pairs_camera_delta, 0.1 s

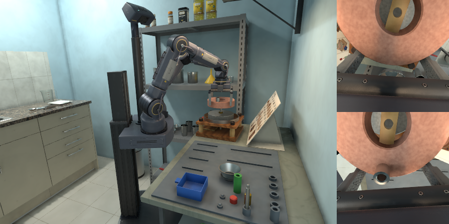R 316 -52 1200, 3 98 22, 96 3 -29, 110. L 360 -90 1336, 6 96 28, -95 -3 30, 110. Base. Camera 503, -5 -97 -25

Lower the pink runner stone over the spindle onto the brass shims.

R: position x=+11 y=-17 z=+40 rotation rx=+1.7 ry=+0.5 rz=-1.2 | L: position x=+3 y=-8 z=+14 rotation rx=-1.8 ry=+0.5 rz=+0.3 | base forward=+0 left=+0 turn_left=+0.0
